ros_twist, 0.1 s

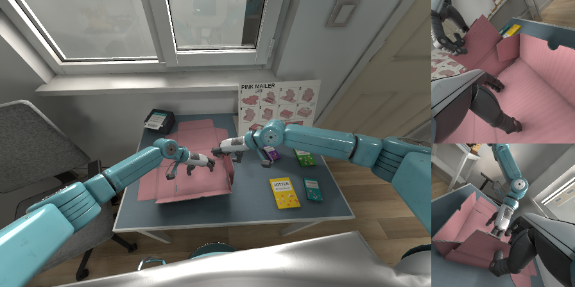R 451 -97 120, 7 16 -98, 33 93 17, 25, tips 18 19 106, 16 76 108, 6 43 74. L 467 8 17, 2 0 -100, -9 100 0, 83, tips 15 2 124, 21 -96 126, 4 -96 125. Base. Camera 133 -10 655, 60 -9 -80, -15 -99 0

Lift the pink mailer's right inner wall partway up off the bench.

right_twist: {linear: {x: 0.003, y: -0.144, z: -0.025}, angular: {x: 0.35, y: -0.17, z: -0.01}}
right_gripper: {position: 0.023}
right_thumb: {thumb_x: 0.000, thumb_y: 0.000, thumb_z: 0.000}
right_index: {index_x: 0.000, index_y: 0.000, index_z: 0.000}
right_middle: {middle_x: 0.000, middle_y: 0.000, middle_z: 0.000}
left_twist: {linear: {x: 0.001, y: 0.011, z: 0.101}, angular: {x: 0.00, y: 0.00, z: 0.00}}
left_gripper: {position: 0.091}
left_thumb: {thumb_x: 0.000, thumb_y: 0.000, thumb_z: 0.000}
left_index: {index_x: 0.000, index_y: 0.000, index_z: 0.000}
left_middle: {middle_x: 0.000, middle_y: 0.000, middle_z: 0.000}
cmd_vel: {linear: {x: 0.000, y: 0.000}, angular: {z: 0.00}}
